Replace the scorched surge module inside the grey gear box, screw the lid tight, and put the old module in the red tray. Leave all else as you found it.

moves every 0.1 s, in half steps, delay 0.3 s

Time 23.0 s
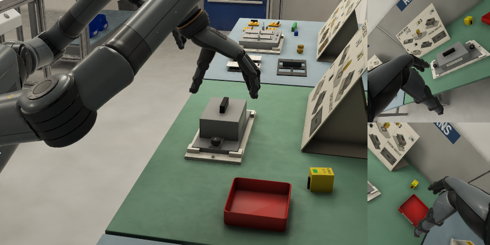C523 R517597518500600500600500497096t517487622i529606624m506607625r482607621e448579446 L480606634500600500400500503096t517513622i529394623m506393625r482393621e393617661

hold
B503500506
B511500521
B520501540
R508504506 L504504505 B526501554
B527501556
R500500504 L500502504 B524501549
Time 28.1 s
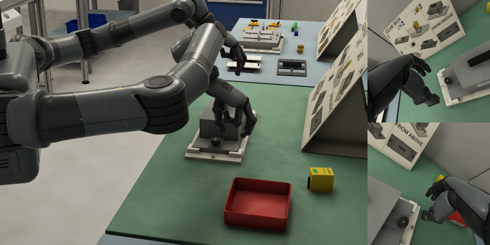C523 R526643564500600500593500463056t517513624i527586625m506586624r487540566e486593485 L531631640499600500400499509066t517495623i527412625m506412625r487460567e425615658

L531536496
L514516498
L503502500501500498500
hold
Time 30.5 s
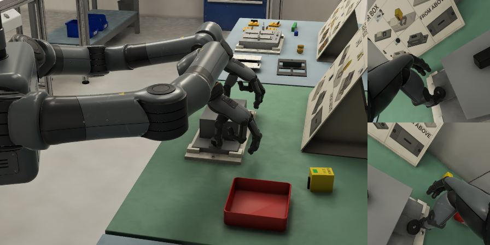C523 R530653567500600500593500463066t513507623i527589624m506589625r487540567e486597490 L539651634500600500401500511069t513497623i527411625m506411625r487460567e429625653

R479500519t504492500 L525498481t505492501
R473500515t502490500 L529498492t503489501
R469502506t499487499 L528500504t500488501
R468502495t495485499 L522498515t497489501
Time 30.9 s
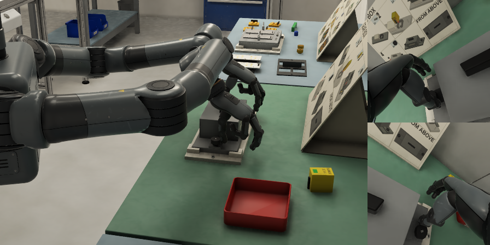C523 R530652572500600500593500463060t519512624i527589624m506589625r487540567e486597494 L541651630500600500401500511075t519503623i527411625m506411625r487460567e432625651

R473500486t493486498 L511498524
R484500475t492490498 L501496524t496498500
R497498472t491497498 L493496522t496502499
R509498476t494501499e502508478 L485500519t496505499
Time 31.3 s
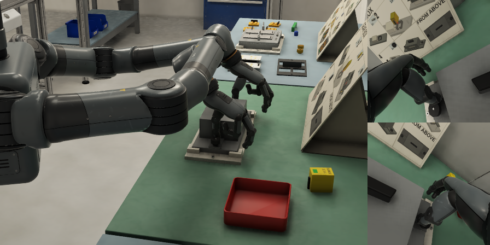C523 R525653573500600501593500463070t524502624i527589624m506589625r487540567e486597493 L546652631499600500401499510062t520490624i527411625m506411625r487460567e436624648

R518500481t495504500e501506483 L479500514t497507499
R523500487t498506501e501500493 L474502507t498510500e475498519
R525496497t500507501 L471502495t499513500
R523498506t503508501 L474500485t502514500
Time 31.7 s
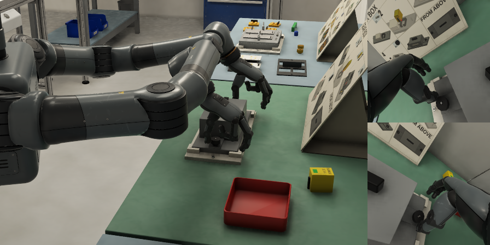C523 R525653568500600500593500463076t514496622i527589624m506589625r487540567e486598488 L545651635500600500401500511057t517485623i527411625m506411625r487460567e433624651

R519498515t505508501 L483502476t504513499
R510498523t507506501 L497500472t506508500
R502500527t508503501 L507500472t506503500
R489502527t507499500 L516500477t505498501
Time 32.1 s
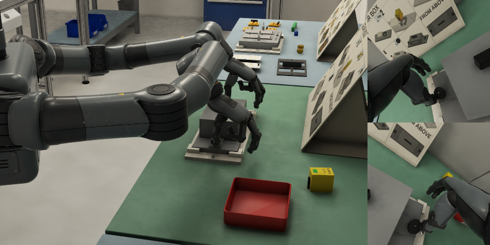C523 R530652568500600500593500464068t510505623i527589624m506589625r487540567e486598490 L539651634500600500401500511071t512499623i527411625m506411625r487460567e429624653

R480500522t506496500 L521500486500500500500t503495501
R472500516t504493500 L527498495t502493501
R468502508t501489500 L526498505t500491501
R468502498t497486500 L522500515t497488500
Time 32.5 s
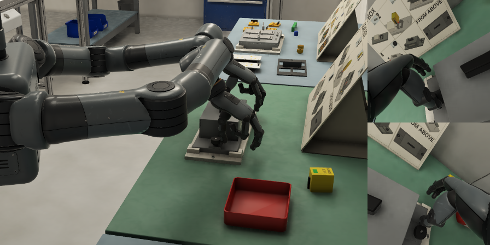C523 R530652572500600500593500463059t519514623i527589624m506589625r487540567e486598494 L541651629500600500401500511077t519505623i527411625m506411625r487460567e432625651

R472502488t494483500 L514500524t495489500
R482502478t489483499 L504500531t494491500
R492502471t485487499 L493500528t492496500
R507500472t488497499 L482500519t492501500
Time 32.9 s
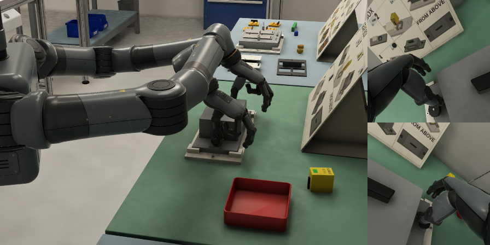C523 R525652573501600501593500463064t529508624i527589624m506589625r487540567e486597493 L547651631499600500401499510067t524494623i527411625m506411625r487460567e436623649

R519500476t492502500 L477500513t493504500
R523500487t496505500 L472502506t495508500
R524498499t499507500 L470502499t498510500
R521498509t502507501 L474502487t501512500
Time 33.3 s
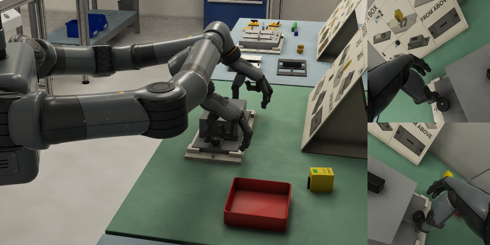C523 R526652567500600500593500463078t513495622i527589624m506589625r487540567e486597488 L544651635500600500401500511058t515486623i527411625m506411625r487460567e433623651

R518498516t504507501 L482502478t503512500
R508498522t507506501 L494500472t506509500
R500500526t509503501 L505500474t508504500
R489500527t509500501 L517500478t508500500
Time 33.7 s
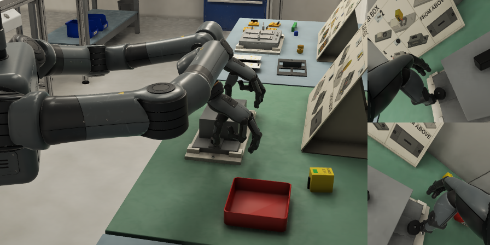C523 R530652568500600500593500464071t509501622i527589624m506589625r487540567e486597490 L539651634500600500401500511067t509494623i527411625m506411625r487460567e429624653

R480500522t507496500 L524500483t507496501
R473502515t504492500 L527500491t504493501
R471504505t501489500 L529500502t501491501
R468504495t497486500 L524498514t498490501
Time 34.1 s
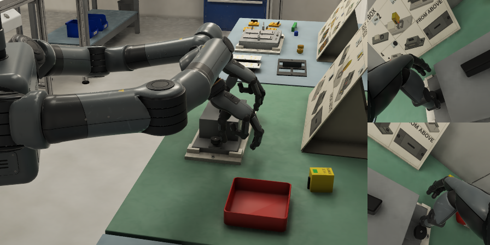C523 R530652572500600500593500463059t517513624i527589624m506589625r487540567e486597494 L541651630500600500401499511077t518505623i527411625m506411625r487460567e432625651

R470504486t494484499e502508481 L514498524t495490500
R479502478t489484499 L500498528t494494500
R491500470t486488498 L490498525t493498500
R508500471 L481498521t493502500
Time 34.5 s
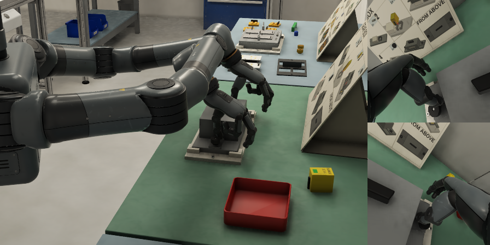C523 R526652573501600501593500463061t528511624i527589624m506589625r487540567e486597493 L547651630499600500401499510067t524495624i527411625m506411625r487460567e436624648

R519500476t493502499 L477500513t494506500
R523500490t496504500 L474502507t496510499
R524498499t498507501 L470504499t499512499
R522498507t501508501 L474502487t502513499
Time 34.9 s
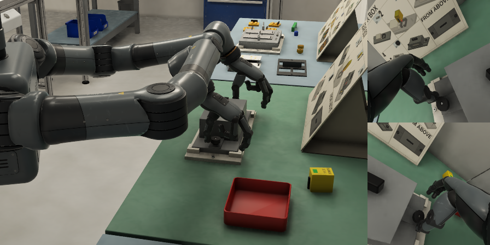C523 R525652567500600500593500463078t515495622i527589624m506589625r487540567e486598488 L545650635500600500401500511058t516486624i527411625m506411625r487460567e433623651

R520498513t504508501 L483500479t503511500
R511500521t507507501 L495500473t505507500
R502500527t510505501 L507502475t506502501
R489502530t511501501 L516502480t506499501
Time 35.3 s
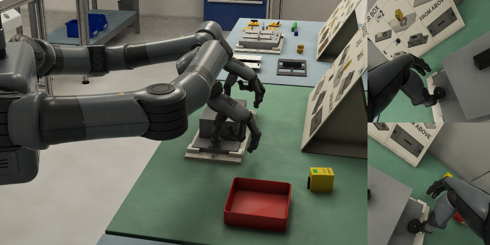C523 R530652567500600500593500464071t508501622i527589624m506589625r487540567e486597490 L539651634500600500401500511069t511497622i527411625m506411625r487460567e429624653

R480502525t509497501 L522500485t505496501
R472502516t506493501 L528500494t504492501
R469502506t502490500 L528500504t501489501
R471504495t498487500 L526500513t497488501
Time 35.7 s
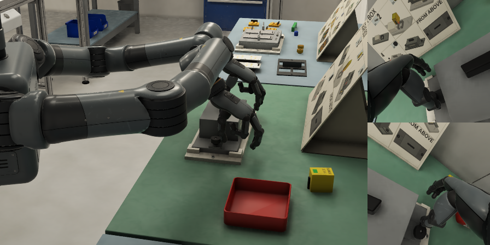C523 R530652572500600500593500463059t517513623i527589624m506589625r487540567e486597494 L541651630500600500401500511078t517505623i527411625m506411625r487460567e432625651

R473504486t495485500 L515500522t495489500
R482502478t494485499 L503500528t494491500
R491502473t489488499 L492500529t492495500
R505500471t489496499 L483500522t493500500
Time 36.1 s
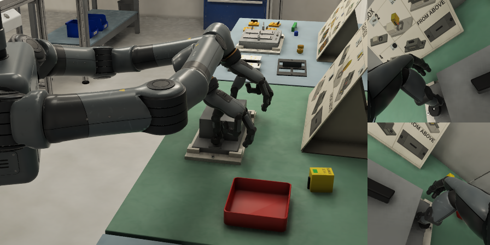C523 R526652573501600501593500463061t529511624i527589624m506589625r487540567e486597493 L546651630499600500401499510069t525497624i527411625m506411625r487460567e436624648

R514500476t490502500 L479500514t493504500e478496518
R515500484t489506500 L485502506t495507500
Rt493509500 Lt498510500
Rt497509500 L497502500t500511500
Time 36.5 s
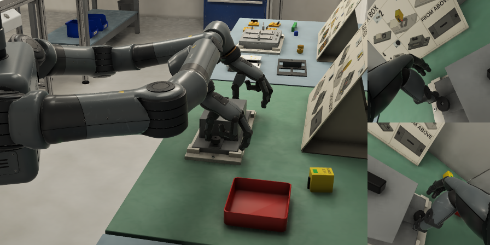C523 R525652568500600500593500463078t520494623i527589624m506589625r487540567e486597488 L544650635500600500401500511058t516486624i527411625m506411625r487460567e433623651

Rt500508500 Lt502511499
R496498502t504504501 L496502502t503510499
R496498502t505501501 Lt504508499
Rt505499501 Lt504507500
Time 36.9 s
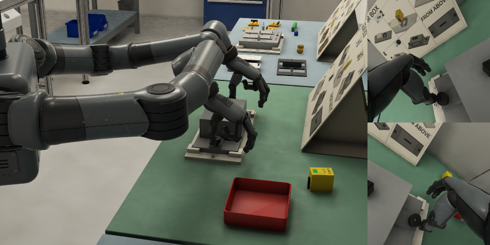C523 R526652566500600500593500463070t511503622i527589624m506589625r487540567e486597488 L544650636500600500401500511064t512492624i527411625m506411625r487460567e433623651

Rt505499501 Lt505505500
Rt505499501
Rt506499501 Lt506503500
Rt506499500 Lt506502500
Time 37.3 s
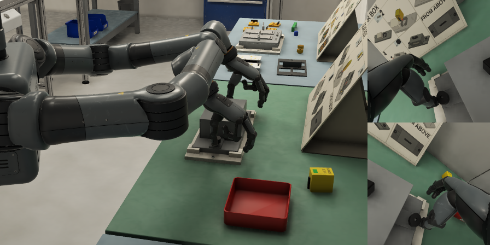C523 R526652567500600500593500463067t514505623i527589624m506589625r487540567e486597488 L543651636500600500401500511070t514498623i527411625m506411625r487460567e432623651

Rt506499500 Lt506501500
Rt506499500
R502500504t507498500 L495500496t506500500
R512500501 L488498493
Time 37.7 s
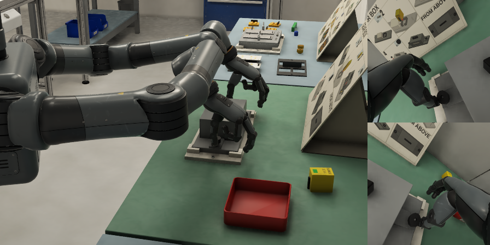C523 R526652566500600500593500464067t515505624i527589624m506589625r487540567e486597487 L543651636500600500401500511070t515498623i527411625m506411625r487460567e432623651

R520498503 L479498488
R523498510t508501500 L479498481t506501501
R519498518 L487498474t507500501
R510498526t510501501 L500498472t506497501
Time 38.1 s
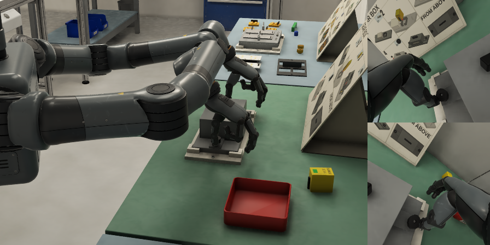C523 R528652566500600500593500464070t514502623i527589624m506589625r487540567e486597488 L541651636500600500401500511070t515498623i527411625m506411625r487460567e430623653

R501500531 L509502476t503495501
R488500531 L515502484t500494500
R479500524t502494500 L520500491t498495500
R472500513t499493499 L522498497t497496500
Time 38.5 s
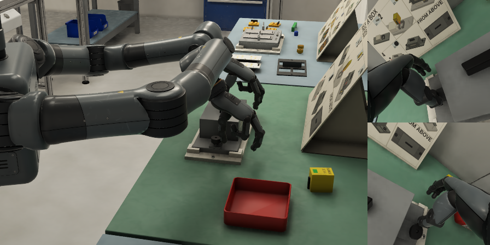C523 R531652570500600500593500464064t521509624i527589624m506589625r487540567e486597492 L540650630500600500401500511071t522499624i527411625m506411625r487460567e430624652

R470500502t497493499 L523498506t495497500
R473500492t496493499 L519502515t495499500
R480500484t495494499e502504481 L511500521t494501500
R489500476t494496500e503508477 L501500521
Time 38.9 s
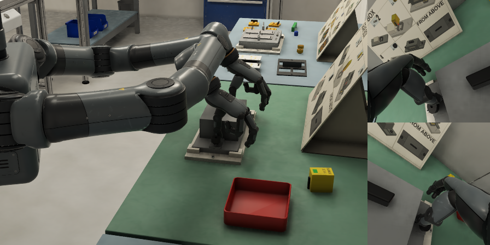C523 R526652573500600500593500463067t525506624i527589624m506589625r487540567e486597494 L545650629500600500401500511065t522493624i527411625m506411625r487460567e435624649

R500498472t493501500 L492500519t496504500
R513500474t494503500 L484500518
R519500482t496506500 L474500513t499507499
R523500490t498507500 L466500511t501507499
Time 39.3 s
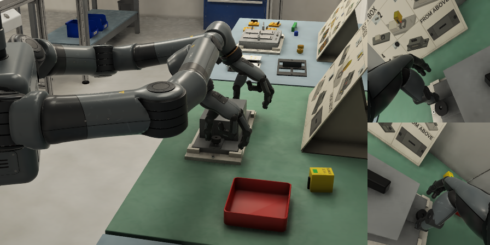C523 R524651568500600500593500463075t517498623i527589624m506589625r487540567e486597490 L546650634500600500401500511063t515491624i527411625m506411625r487460567e435623649

R526500500t501506501 L462500506t502506499
R521500509t502504501 L466500488t503504500
R515498517 L473502476t502500500
R507500523t503500500 L480516484t502498501
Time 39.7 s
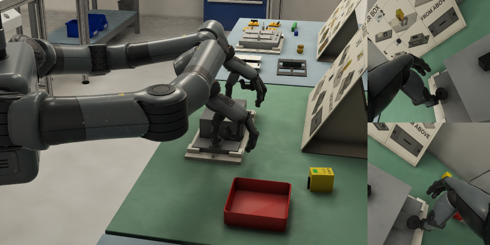C523 R529652566500600500593500463068t513504623i527589624m506589625r487540567e486597488 L539650636500600500401500511069t515497623i527411625m506411625r487460567e429624653

R500500526t503498500 L487526497
R489500524t503497500 L494520501
R477500523t502495500 Lt500499500
R465502521t500492500 L497506500m500501500
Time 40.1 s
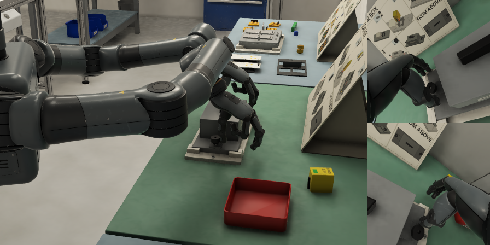C523 R531651570500600500593500463063t516509624i527589624m506589625r487540567e486597493 L535653633500600500401500511069t517496624i527411625m506411625r487460567e425626655

R462502516t497490499 Lt500494500i500503500m500504500r500500498
R462500496t496492499 Lt500488500i500506500m500507500r500500497
R466504481t498497500 Lt500488500i500506500
R478518485t499501500 L501506498t500492500i500503500m500502500r500500497
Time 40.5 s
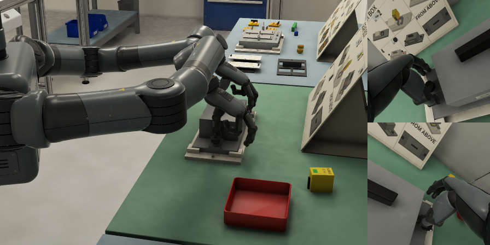C523 R525652575500600500593500463068t519505624i527589624m506589625r487540567e485597496 L534654633500600500401500511067t517495624i527412625m506411624r487460567e424626655

R490528497t500503500 Lt500498500i500499500m500498500r500500497
R495520503 Lt500502500i500497500m500497500r500500497
Lt500503500m500497500r500500497
Lt500504500i500497500r500499498
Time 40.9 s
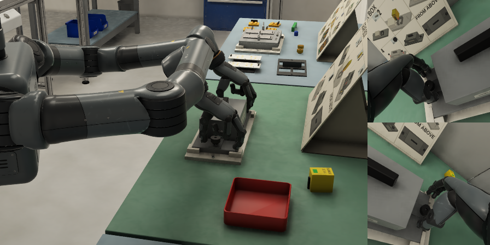C523 R520655572500600500593500463069t517503623i527589624m506589625r487540567e486598493 L534653633500600500401500511054t517488624i527417625m506416624r487460563e425626655

Lt500505500m500498500r500499500
R500506503t500505501i500495501m500497500 L499506502t501497500i499506500m500507500r500500502
R496500505t500510501i499489501m500491500 L495500503t501486499i499511499m500512499
R491496505t500513500i499487500m500488500 L490494503t502475497i499516499m500516498r500500499
R488490509i499489500m500488500 L489490501t502472494i499516498m500515497
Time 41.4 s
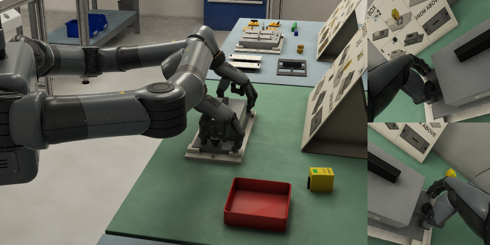C523 R519655573500600501593500463068t517504623i527589624m506589625r487540567e486598493 L534653633500600500401500511060t516490624i527413625m506413624r487459560e425626655

R488488509t500509500i499489500m500488500 L490488500t501481495i499510499r500500497
R493492505t500509500i499488500m500487500 L494490501t501481494i499512498m500512498r500499497
Rt500509500i499489500m500487500 Lt501483494i499510498m500510498
R502500497t500510500m500494500 L505494497t501483495i499511498m500509499
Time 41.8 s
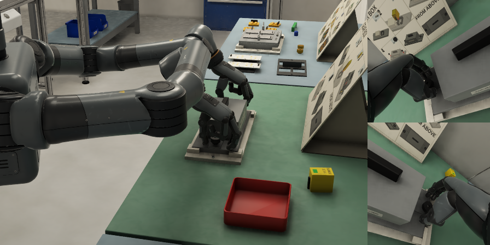C523 R517653574500600500593500463041t516517624i526574625m506576625r487540567e486598494 L531652633499600500401499511019t518468621i525433623m506432622r487459560e422625657

Rt500500499i500498499m500498499 Lt502481493i499511497m500508498r500499499
Rt501511497i499493498m500494497r500500499 Lt502479492m500509498r500499499
Rt502518495i499489497m500490496r500500497 Lt503477491i499511497m500510497
Rt501511497i499493498m500494498 Li499512497
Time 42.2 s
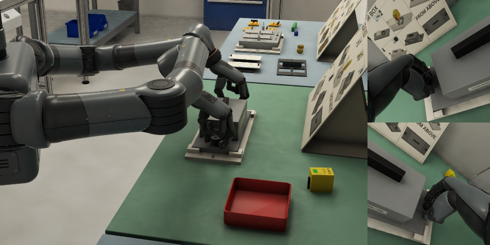C523 R517653574500600500593500463022t516526624i525564625m506565625r487540567e486597494 L531652633500600500401500511014t517467622i525436623m506438622r487458558e422625657

R500500497t501511497i499493498r500500497
Rt502514496i499492497m500495498r500500497
R500498497500498500500t502517495i499490497m500494498r500500497 L501494498500498500500
R500498497500484500500t502518495m500493498r500500497 L501492498500484500500
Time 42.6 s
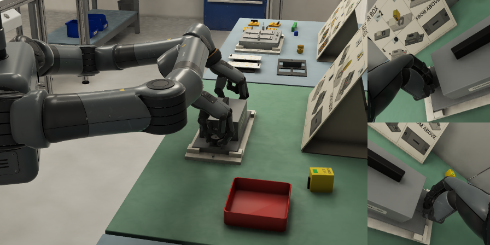C523 R517653574500600500593500463018t516528623i525562624m506561623r487540564e486597494 L532652633500600500401500511013t517467622i525437624m506438623r486457557e422625657

R500494497500468500500t502521493i499488496m500492497r500500497 L501488498500468500500t503479492i499509497m500508497
R498490496500462500500t502518494i499490496m500493497 L502484497500462500500t502480493m500507498
R498488496500466500500t503519494i499489496r500501498e502504468 L502480497500466500500t502481494i499508498
R498490499500480500500t503520494i499488496m500492497r500501498e501504483 L498484499500480500500m500506498
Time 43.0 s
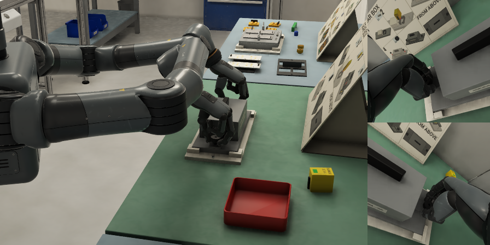C523 R517652574500600500596500471017t516528623i525562624m506561624r487540560e486597491 L532652633500600500400500502013t518468622i525437624m506439623r486457557e422626656

Rm500492496 L498498499502492501500t500495499i500504500m500503500
Rt502519494r500501499 Lt498516506i500494502m500492504r500503510
Rt501516495i499489496m500494497 Lm500490504
Rt501509498i499492498m500497499r500501499 Lt498516505m500492503
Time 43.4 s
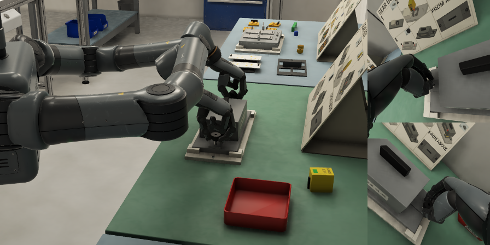C523 R517651574500600500600500491016t517529623i525562624m506561624r487541557e486597487 L532649633500600500402500482000t518454618i524443623m506444621r486457557e424625656

Rt501510498r500501499 Lt500506501m500498500
Rt501512497i499491497m500495498 Lt500501500
Rt501510497i499493497m500496498
Rt501511497i499492497 Lm500501500
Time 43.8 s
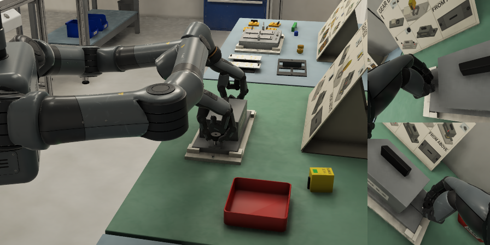C523 R517651574500600500600500491018t517528623i525562625m506561624r486542556e486597487 L532649633500600500402500482017t516470624i525437624m506436625r487460567e424625655

Rt501513496i499491497m500495498
R498494499t501517495i499490497m500494497 L498494499
R498488499t502522493i499487496m500491496 L498488499
R498482499 L500480500
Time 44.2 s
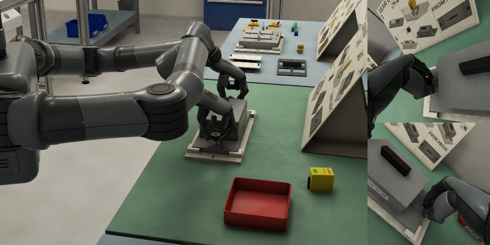C523 R517651574500600500600500491017t517528623i525562624m506561623r486543556e486597487 L532650633500600500402500482016t517470624i525437624m506437625r487460567e424625655

R500478500t502514496i499491497m500495498 L500478500
R500484500t502513496 L500484500
Rt502512497i499492498
Rt502511497m500496499 L500498500
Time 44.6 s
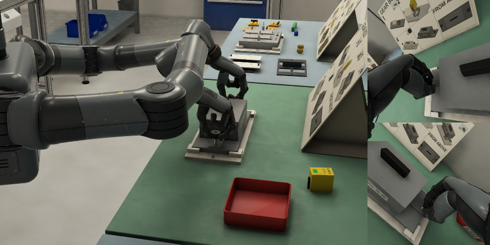C523 R517648574500600500600500491016t516529623i525562624m506561623r486543556e486595487 L532646633500600500402500482016t517470624i525437624m506437625r487460567e425624656

Ri499493498
R500498500t501510498m500497499
R492498484500506500500t501509498 L499496517501506496500
R481498460500516500500 L500494546500516490500
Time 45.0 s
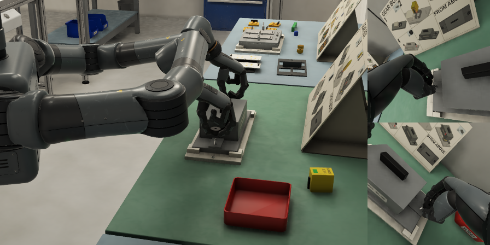C523 R517647574500600500600500491017t516528623i525562625m506561624r486543556e486595487 L532645633500600500402500482016t517470624i525437624m506437625r487460567e425624655

R468502437500524500500i500494498 L498500570500524484500
R462508422500528500500t502510498i500493498 L499508586501528483500
R464522423500528500500t502512497i499492497m500496498 L498518583501528483500
R470536435499524502500t502514496i499491497m500495498 L500530571500524484500
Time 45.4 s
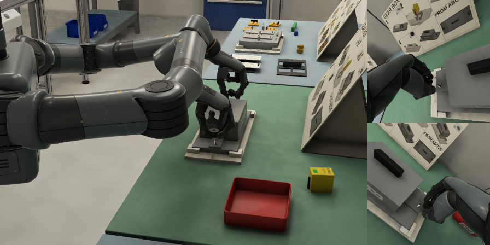C523 R514646568500600500599500483017t516528623i525562625m506561624r486543556e486594481 L532645640505600500401505490016t517470624i525437624m506437625r487460567e420623658

R481544459499516502500 L500542546500516490500
R492550484t502515496 L501548518
R498546496499502502500t501511497i499493498m500497499 L500546503
R500538500t501509498i500494498 L500538500
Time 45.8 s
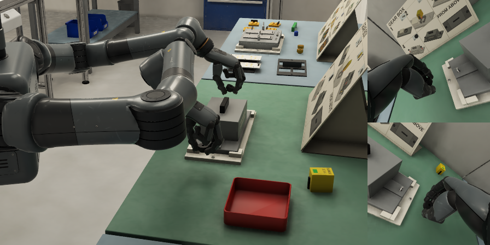C523 R507652553500600501594500465017t516528623i525561624m506561623r486543556e485597473 L533650656516599498402517509016t517470624i525437625m506437625r487460567e413625660

R500524500 L498522499
L498508499
Rt502512497i499492497m500496498
Rt502515496i499490497m500494498
